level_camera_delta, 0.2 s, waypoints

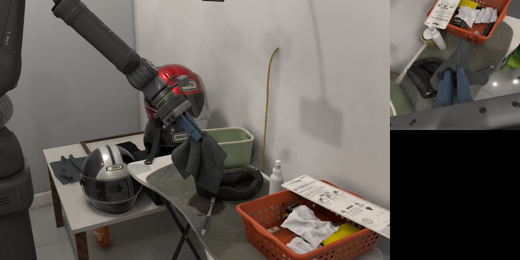R 5 377 1010, 67 70 -23, -32 0 -95, 9. Camera 603, 0 34 94, 100 1 0

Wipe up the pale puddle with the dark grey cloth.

R470499547500490501496
